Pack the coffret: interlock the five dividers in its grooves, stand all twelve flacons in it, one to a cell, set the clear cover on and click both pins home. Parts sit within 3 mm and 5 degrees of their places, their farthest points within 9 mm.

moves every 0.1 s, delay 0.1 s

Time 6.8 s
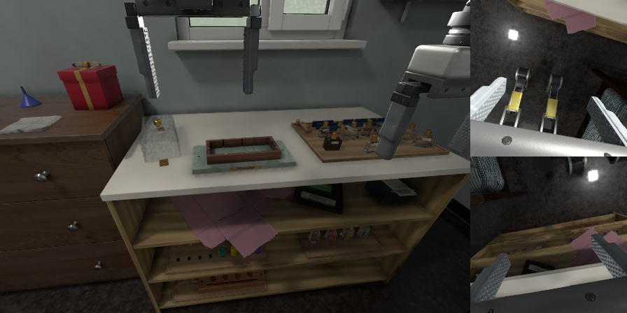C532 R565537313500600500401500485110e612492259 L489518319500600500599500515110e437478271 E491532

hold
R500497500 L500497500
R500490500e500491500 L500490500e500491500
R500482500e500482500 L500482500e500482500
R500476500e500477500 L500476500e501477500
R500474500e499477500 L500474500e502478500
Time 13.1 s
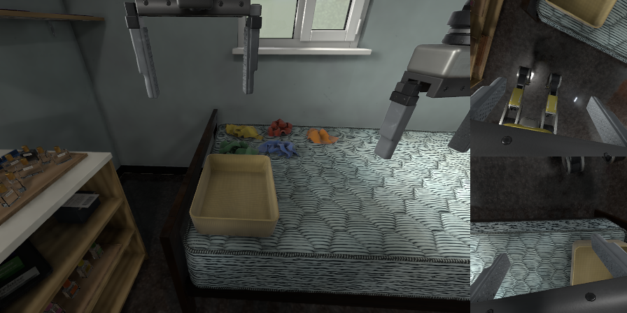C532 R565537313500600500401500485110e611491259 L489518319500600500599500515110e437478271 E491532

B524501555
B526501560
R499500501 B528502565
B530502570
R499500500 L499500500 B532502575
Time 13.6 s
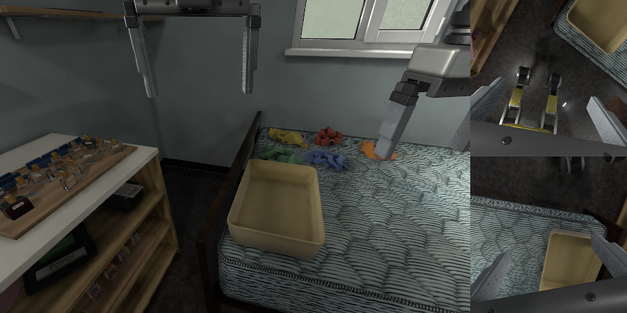C532 R565537313500600500401500485110e611491259 L489518319500600500599500515110e437478271 E491532

B534502578
B535503580
B536503582
L499500500 B537503585
B537503586
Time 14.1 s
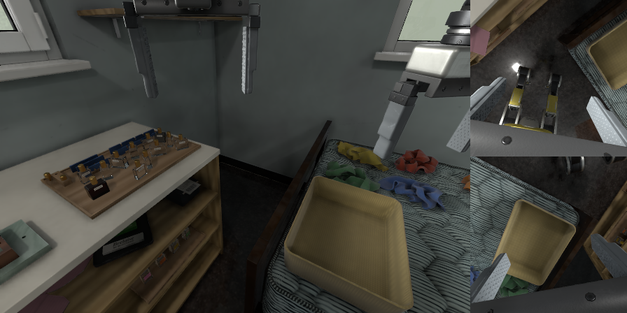C532 R564537313500600499401500485110e611491259 L489518319500600500599500515110e437478271 E491532

B537503585
B537503585
B536503584
B535503582
B534502580
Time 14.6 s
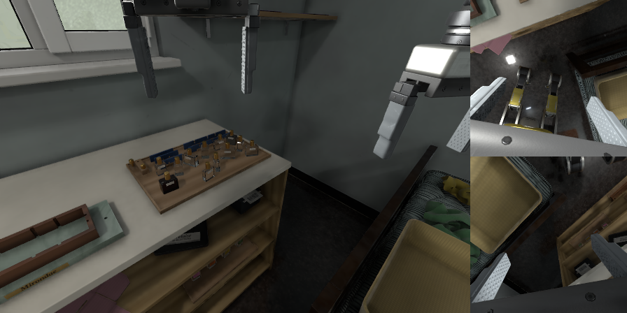C532 R565537313500600499401500485110e610491264 L489518319500600500599500515110e435478271 E491532

B533502577
B532502573
B530502569
B528502564
B526501559
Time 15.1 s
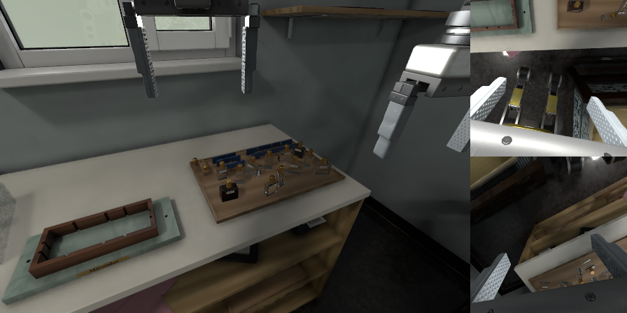C532 R565537313500600499401500485110e610491263 L489518319500600500599500515110e436478271 E491532

B523501553
L501500500 B520501547
B518501541
B515500534
R501500500 B512500527
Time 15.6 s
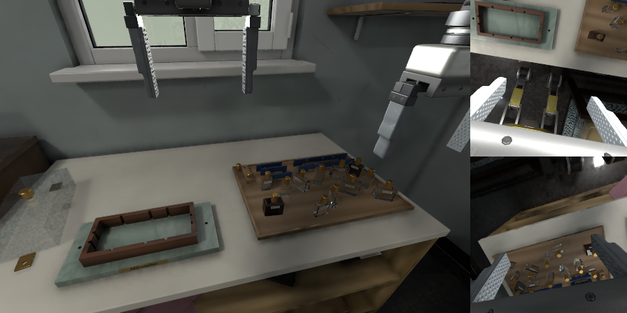C532 R565537313500600499401500485110e611491259 L489518320500600500599500515110e437478271 E491532

R501500499 L501500499 B508500520
B505500512
R501500499 L501500500
hold
hold
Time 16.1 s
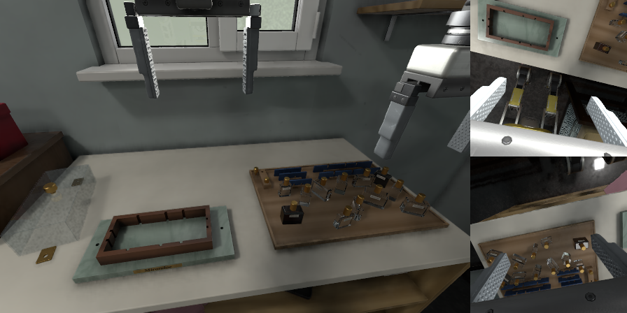C532 R565537313500600500401500485110e612492259 L489518320500600500599500515110e437478272 E491532

hold
hold
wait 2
B500500506
B500500517
B500500530
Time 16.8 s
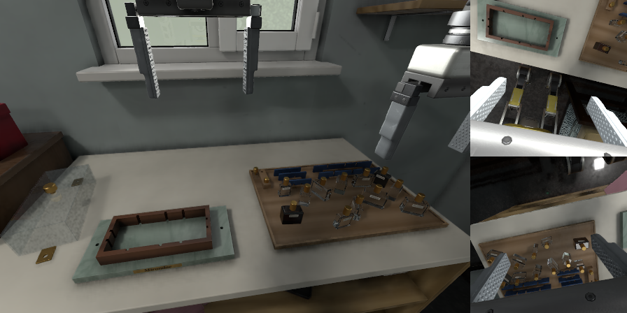C532 R565537313500600500401500485110e611492260 L489518320500600500599500515110e437479271 E491532

L499500500 B500500542
R499500501 L499500500 B500500553
L499500500 B500500562
B500500569
B500500574
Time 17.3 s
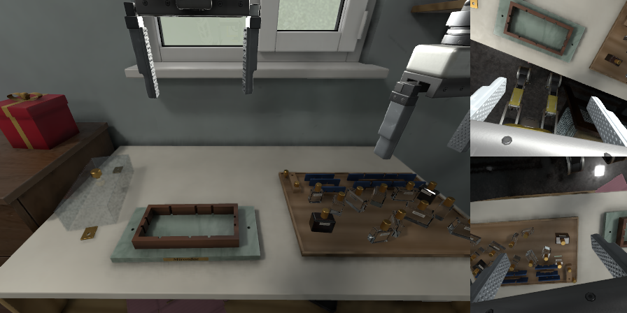C532 R565537313500600499401500485110e610491262 L489518320500600500599500515110e436478270 E491532

B500500577
R499500500 B500500578
B500500577
B500500574
B500500569
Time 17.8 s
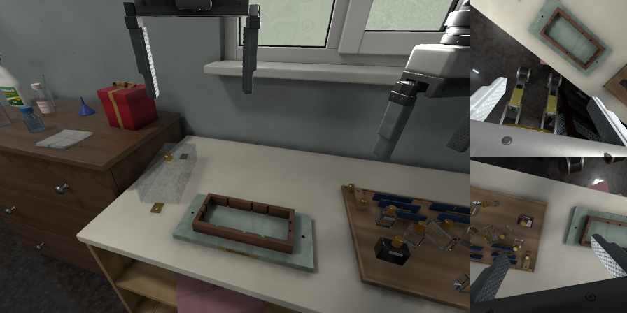C532 R564537313500600499401500485110e610491262 L489518320500600500599500515110e436478270 E491532

B500500563
B500500554
R501500500 B500500543
B500500531
R501500499 B500500519
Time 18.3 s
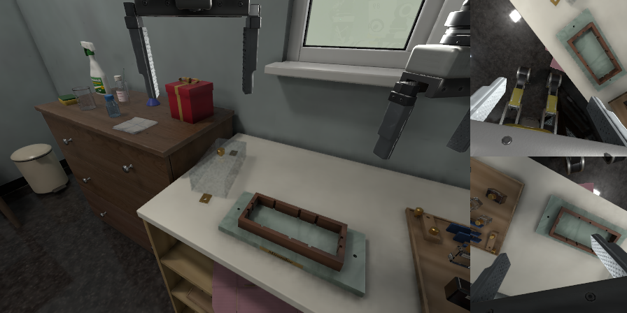C532 R565537313500600499401500485110e611491260 L489518320500600500599500515110e437478271 E491532

R501500499 L501500500 B500500508
hold
R501500500 L501500500
hold
hold
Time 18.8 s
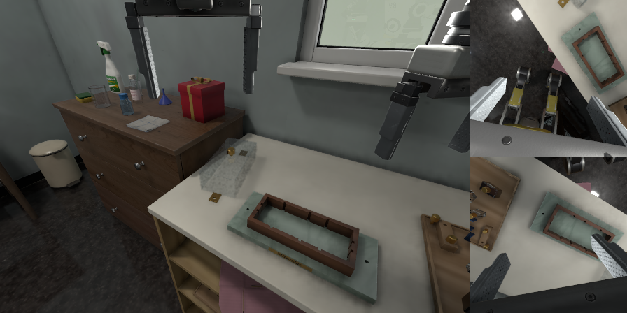C532 R565537313500600500401500485110e612492259 L489518320500600500599500515110e437479272 E491532

E497501
E479506
E448514
E415522
E392529
E387530
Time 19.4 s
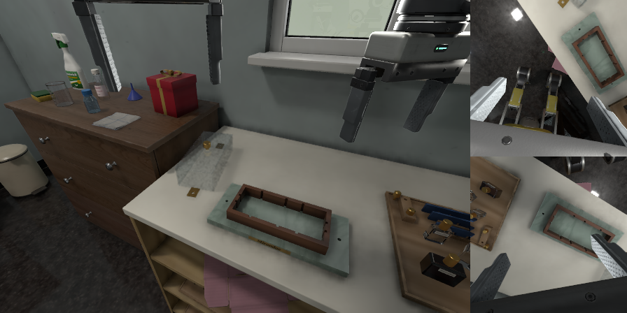C537 R538535329500600500410500457110e598490290 L464517313500600500590500543110e428477253 E475537

E402526
E434517
hold
hold
hold
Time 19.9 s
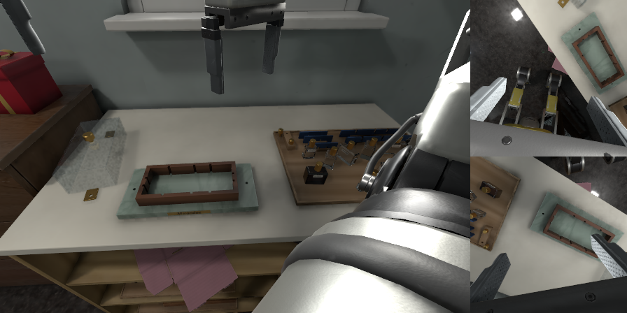C542 R502533337500600500430500429110e572488321 L437515297500600500570500571110e424475228 E455542

hold
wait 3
R501500502500501500500
R502498507500504501500
R505496516500509503500
R509495526501515504500e508504497
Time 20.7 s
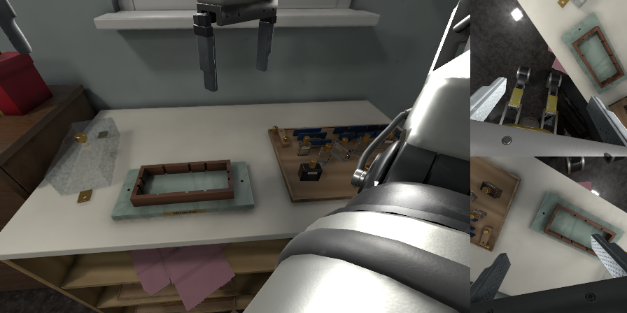C542 R502533340498600500426498433110e572489322 L437515297500600500570500572110e425475227 E454542

R515494536501521505500e510504496
R522493544501526507500e513507496
R531494551500530507500e515510497
R541498556500533507500e515512497
R551502558500537507500e516514496
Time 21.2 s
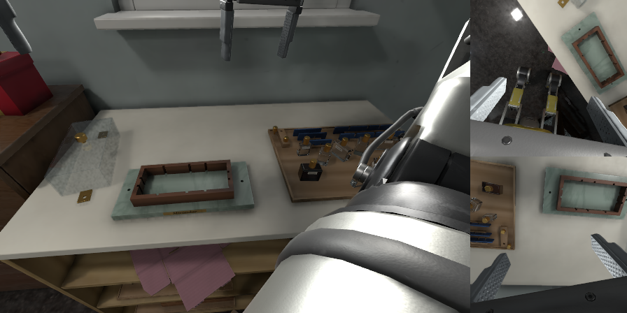C542 R514530361488599503405490470110e579494320 L437515297500600500570500572110e424475227 E454542

R562507557499540506500e517516496
R572514553498542505500e516518498
R579521547497542504500e515519498
R584528539496542503500
R586533529495541501500
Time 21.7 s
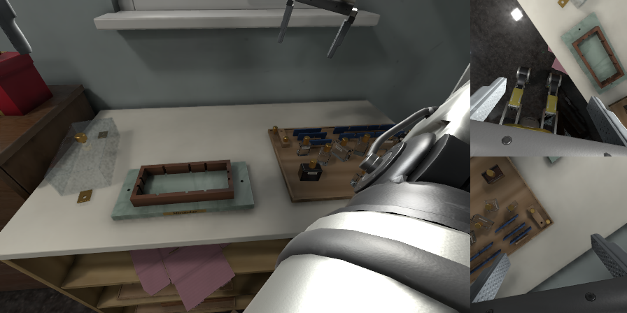C542 R555538390483598511415480549110e587504319 L437515297500600500570500572110e424475227 E454542

R584536519494539499500
R580537509493537497500e507519502
R574537501493534496500e506520502
R566536496493530496500e503517503
R557531492494527495500e503515501
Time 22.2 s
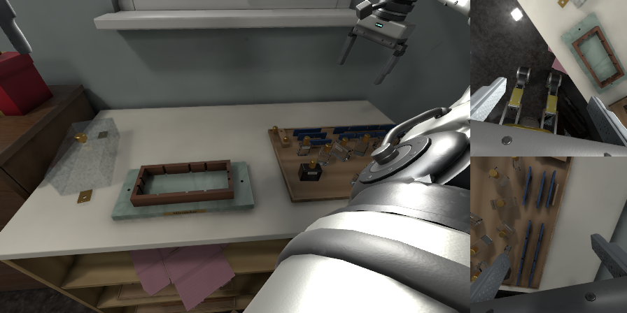C542 R592556395491599507458490590110e591514320 L437515297500600500570500572110e424475227 E454542

R547525490495522495500e502511501
R537520490496517496500e501509501
R527514491497513496500e502508501
R517509494498508497500e501505501
R508504497499504498500
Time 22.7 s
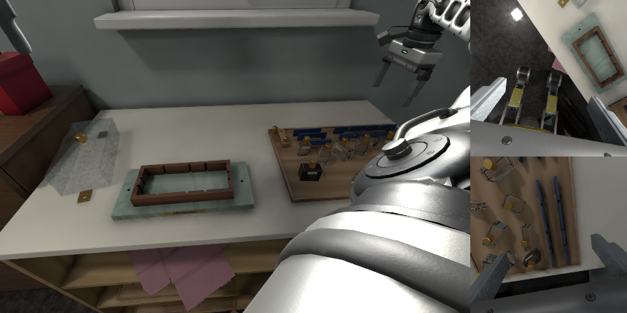C542 R612567390499600501491499600110e592519321 L437515297500600500570500572110e424475227 E454542

hold
hold
R500505499500500500460
R500511499499500500460
R499521500500500501460
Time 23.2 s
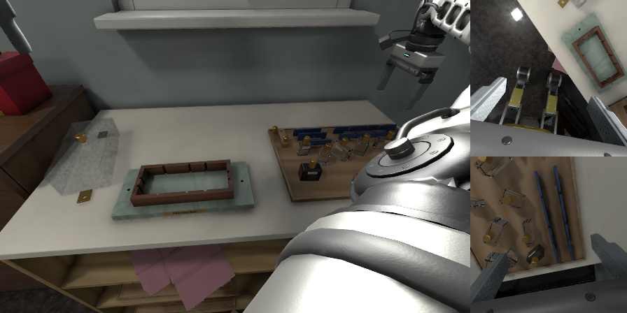C542 R614569389500600500493500600086e592519320 L437515297500600500570500572110e424475227 E454542

R499530501500499500460
R499535500500500500461
R499538500
R499538500
R499536500
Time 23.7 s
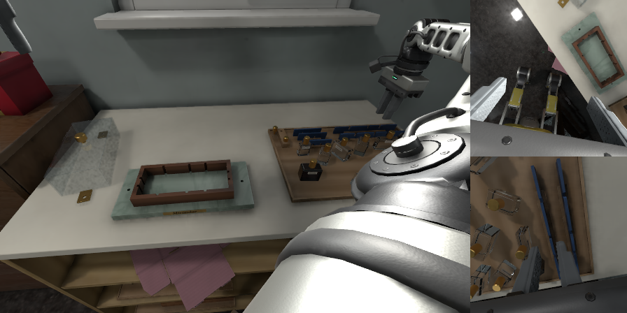C542 R613589389500600500493500600022e592523321 L437515297500600500570500572110e424475227 E454542

R499529500
R500523500
R500516500
R500510500
R500505500
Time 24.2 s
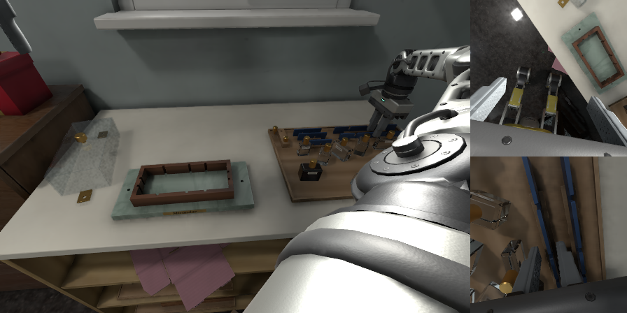C542 R613599389500600500493500600022e591526323 L437515297500600500570500572110e424475227 E454542

R500503500
hold
hold
R500499500500500500478
hold
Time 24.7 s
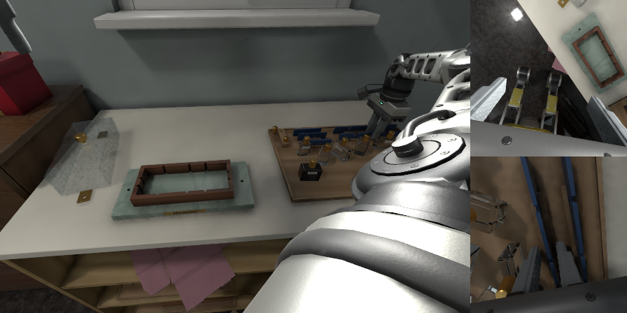C542 R613601389500600500493500600011e591527323 L437515297500600500570500572110e424475227 E454542

hold
hold
hold
hold
R500494500 L498500495
R500486500 L495500488
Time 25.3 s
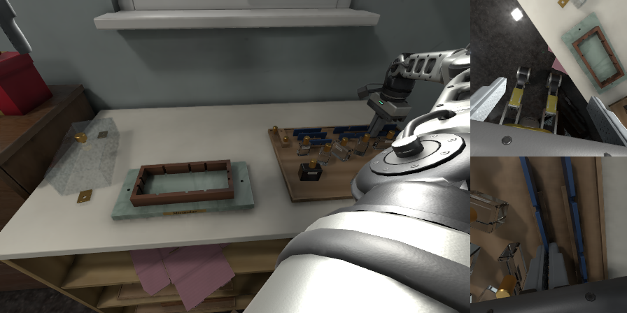C542 R613600389500600500493500600004e591526323 L436515296500600500570500572110e424475226 E454542

R500472499 L490500476
R500460500 L486500466
R501451500 L483499459e482496460
R500450500 L482499458e484497458
R500457500 L485500464
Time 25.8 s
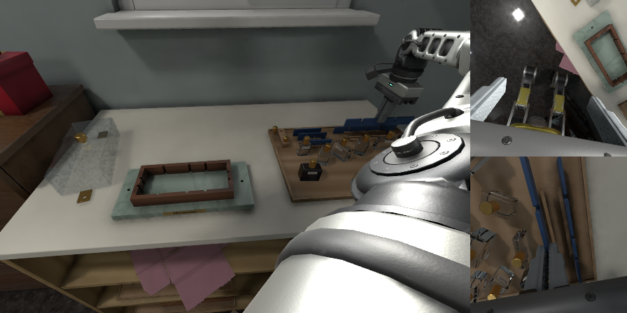C542 R613581389500600500493500600004e592520320 L430515281500600500570500572110e415473209 E454542

R500467500 L488500471
R500478500 L492500481
R501487500 L495500488
R501494500
hold
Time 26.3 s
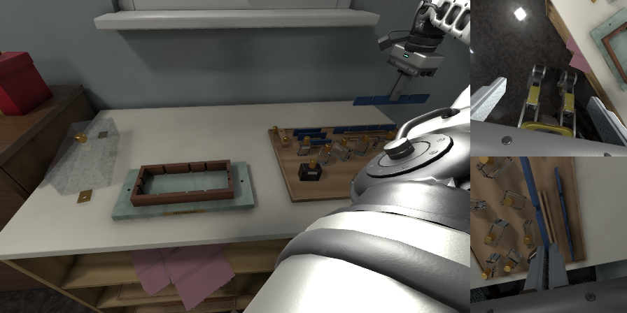C542 R613567389500600500493500600004e592518321 L425515269500600500570500572110e411475199 E454542

L500500500
hold
hold
R499501501
R496503502500502500500
R493505503500504500500e501507501
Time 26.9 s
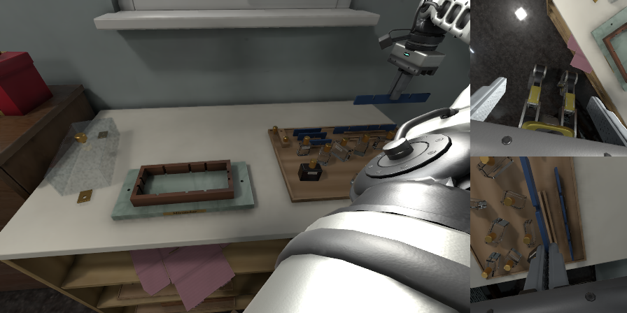C542 R612568389500600500494500600004e592518321 L425515269500600500570500572110e411475199 E454542

R489508504500506500500
R485510506500508500500
R480512508500511500500
R475513509500513500500e498511505
R471513511500514500500e496515506
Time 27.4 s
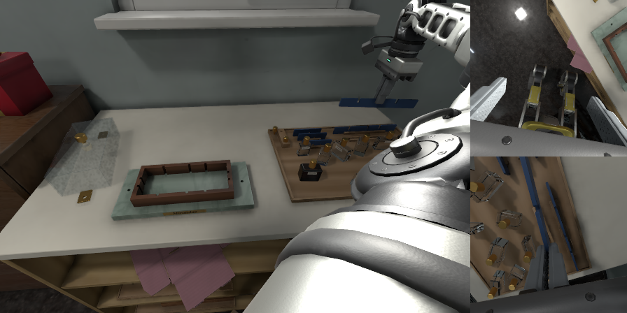C542 R602574393500600500514500599004e591523322 L425515269500600500570500572110e411475199 E454542

R465513513500515501500e493516509
R458512513500517500500e491515512
R450511513500517500500
R442509513500515500500
R435506512500514500500
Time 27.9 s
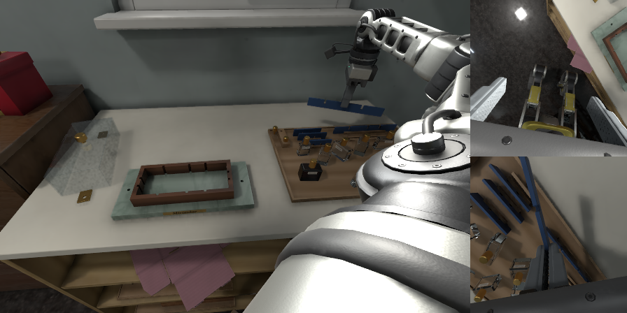C542 R579580400500600500539500592004e585530328 L425515269500600500570500572110e411475199 E454542

R425502509500512500500e476511519 Le500500499
R408500502500505501500e473505521
R386497489501495501500e468501522
R378495472500487500500e465501520
R383492457500483500500e462497519
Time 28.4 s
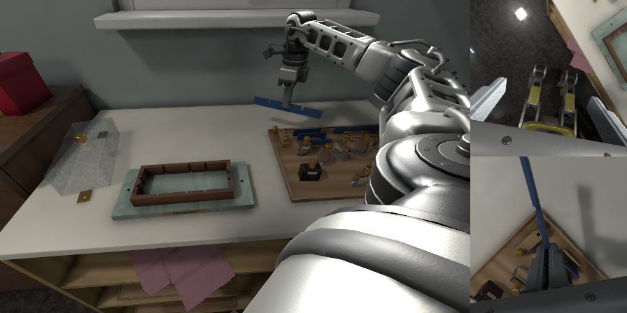C542 R522579394501600500536500593004e570534339 L425515269500600500570500572110e411474199 E454542

R390487444500481501500e459493518
R401483434499481501500e458488514 Le500500501
R418483429499482501500e461486510
R437484430499484501500e465485507
R454487435499486501500e471486504
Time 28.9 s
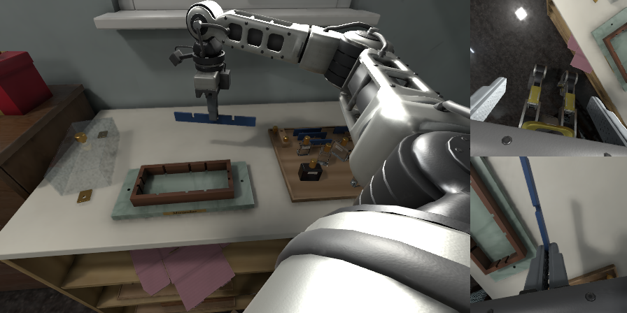C542 R477571360500600501505499600004e549528346 L425515269500600500570500572110e411475200 E454542

R468490443499488501500e477487502
R479493453499490500500e483491501
R487495464499493500500e487492500
R492497475499495500500e493495500
R496499486e497497500
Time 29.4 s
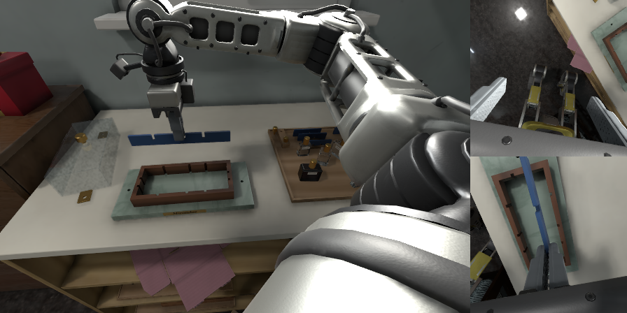C542 R469568341500600501491499600004e540522346 L425515269500600500570500572110e411475199 E454542

hold
R500500499
hold
hold
R500506500
R500514500
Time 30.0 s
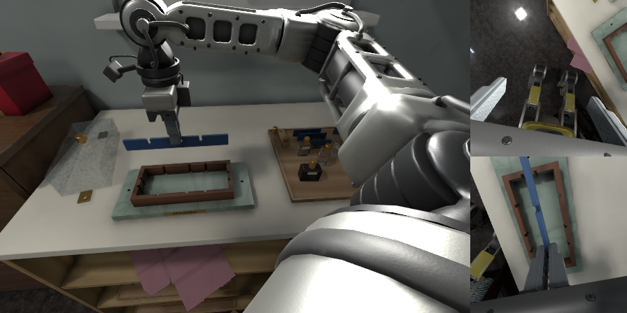C542 R468569339500600500491500600004e540523346 L425515269500600500570500572110e411475199 E454542

R501526500
R501535500
R500536501
R500531500
R500522500
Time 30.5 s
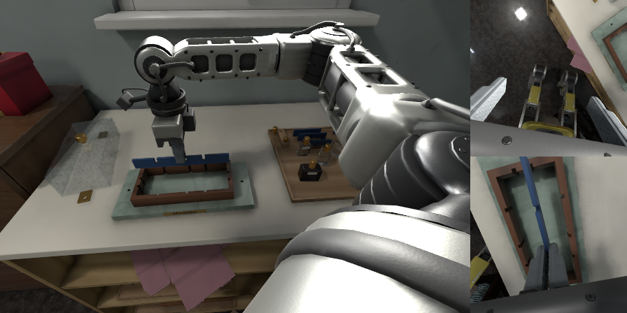C542 R469585339500600500491500600004e540529347 L425515269500600500570500572110e411475199 E454542

R500514500
R500506500
hold
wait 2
R500501500
R500503501
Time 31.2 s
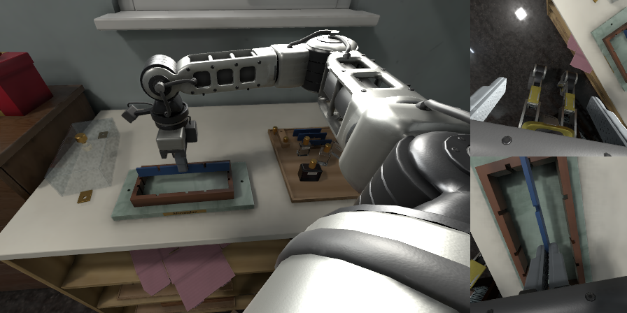C542 R469589339500600500491500600004e540531347 L425515269500600500570500572110e411475199 E454542

R500505501
R499505501
R499504501
R498503500
R498502499
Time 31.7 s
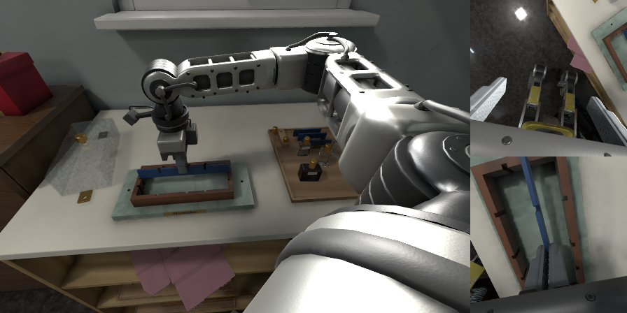C542 R468591340500600500491500600004e540532347 L425515269500600500570500572110e411475199 E454542

R499502499500499500500
R501502499
R501503499
R501503500
R501502500
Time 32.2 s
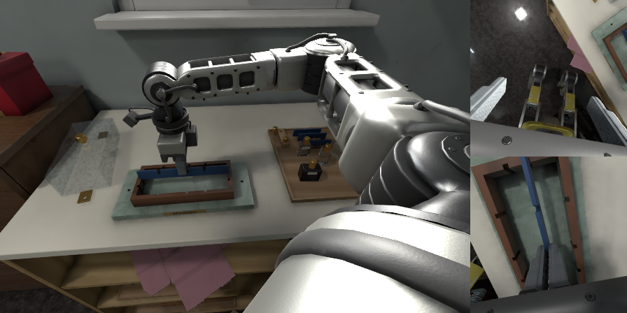C542 R468592339500600500490500599004e540532347 L425515269500600500570500572110e411475199 E454542

R500503500
R500504500
R500505500
R500506500
R500506500
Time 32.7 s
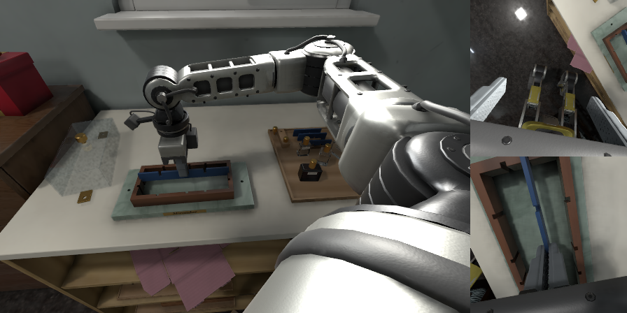C542 R468594339500600500490500599004e540533347 L425515269500600500570500572110e411475199 E454542

R500506500
R500506500
R500507500
R500507500
R500506500
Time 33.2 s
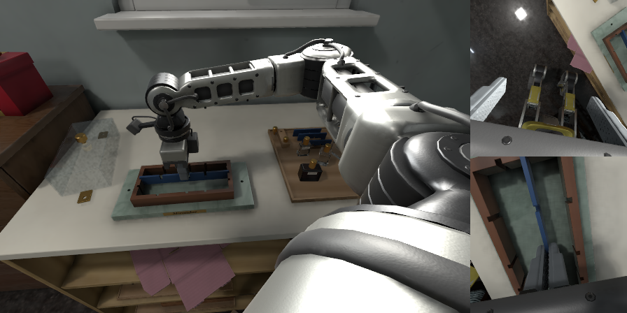C542 R468597339500600500490500599004e540534347 L425515269500600500570500572110e411475199 E454542

R500505500
R500506500e499500500
R500508500e499500500
R500510500e500502500
Re501503500
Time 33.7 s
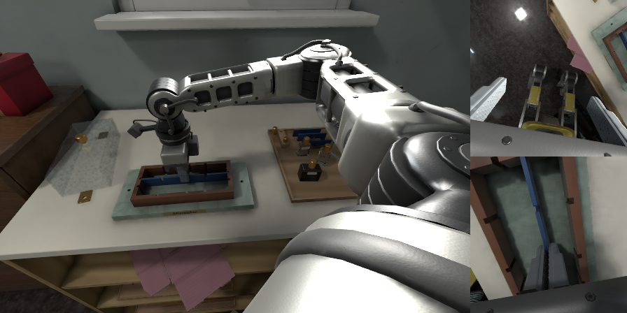C542 R468598340500600501490500599004e539534347 L425515269500600500570500572110e411475200 E454542

hold
hold
hold
R500506500
R500502500499500501510
R500501500
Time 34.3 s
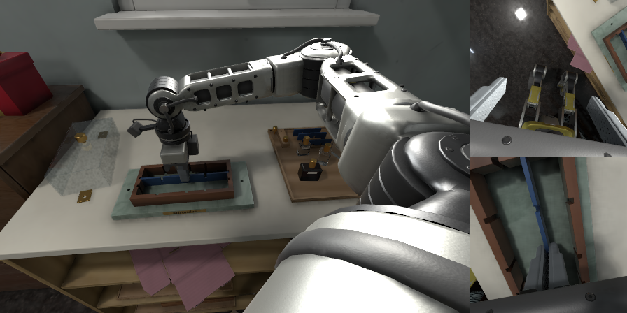C542 R468598339500600500490500599014e540533347 L425515269500600500570500572110e411474199 E454542

hold
hold
R500498500
R500494500
R500487501
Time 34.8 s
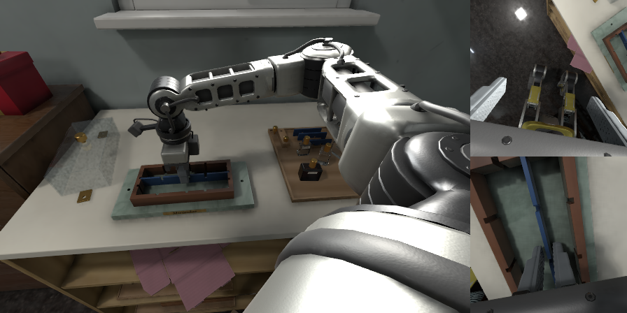C542 R468596339499600500490500599014e540533347 L425515269500600500570500572110e411474199 E454542

R504478502
R511472505500500500526
R527474511500500499500 L500500500
R541479517
R552488522500501498500
